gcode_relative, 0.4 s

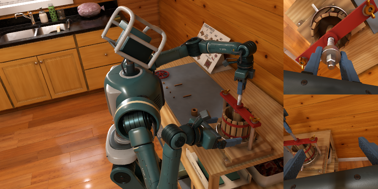R 353 -330 438, 87 39 -31, 41 -91 0, 110. L 536 43 342, 0 0 -100, 61 80 0, 35. Base. Camera 131 -982 1047, -6 83 -55, 99 0 -10

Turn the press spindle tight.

T2 G91 G1 X0.0 Y0.0 Z0.0 A-0.1 B-0.1 C4.8 S49.9
